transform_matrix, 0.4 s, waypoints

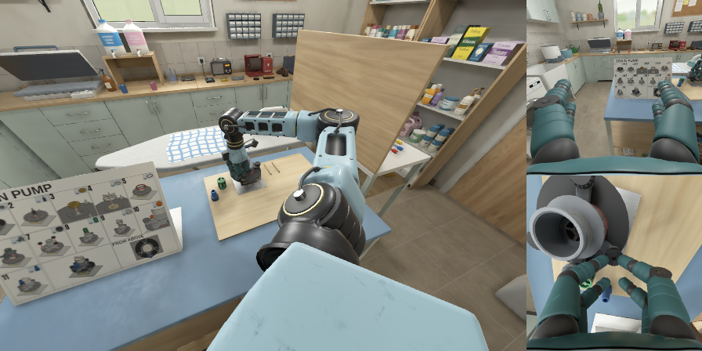R 390 -511 957, 0 -1 -100, -87 50 0, 11, tips 18 -15 132, 19 12 131, -19 14 131, -19 -14 131. L 368 362 1201, 78 -63 -7, -63 -77 -6, 112, tips 19 66 131, 19 -66 131, -19 -66 131, -19 66 131. Base. Head -65 42. Camera 85 -76 1422, 31 -67 -67, -91 -42 0
right matrix: -0.498 -0.867 0.002 0.390 -0.867 0.498 -0.006 -0.511 0.004 -0.005 -1.000 0.957; gripper: 0.011; thumb: 0.018 -0.015 0.132; index: 0.019 0.012 0.131; middle: -0.019 0.014 0.131; ring: -0.019 -0.014 0.131
left matrix: 0.015 -0.631 0.776 0.368 -0.094 -0.773 -0.627 0.362 0.995 -0.064 -0.071 1.201; gripper: 0.112; thumb: 0.019 0.066 0.131; index: 0.019 -0.066 0.131; middle: -0.019 -0.066 0.131; ring: -0.019 0.066 0.131
base: 0.000 0.000 0.000
head: -1.141 0.736

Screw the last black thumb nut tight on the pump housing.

right matrix: -0.162 -0.987 0.000 0.385 -0.987 0.162 -0.003 -0.508 0.004 0.000 -1.000 0.960; gripper: 0.014; thumb: 0.018 -0.014 0.131; index: 0.019 0.016 0.132
left matrix: 0.015 -0.631 0.776 0.370 -0.094 -0.773 -0.627 0.362 0.995 -0.064 -0.070 1.201
